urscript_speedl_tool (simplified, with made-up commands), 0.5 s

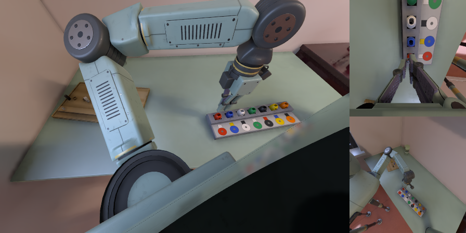R 175 330 260, -1 100 0, 19 0 -98, 6. Base. Head -27 57. Camera 428, 0 84 54, 100 0 0

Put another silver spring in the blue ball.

speedl(in_tool([0.060, 0.014, 0.012, 0.00, 0.00, 0.00]), a=5)
rq_move(246)
set_base([0.000, 0.000, 0.000])
set_head([0.00, 0.00])
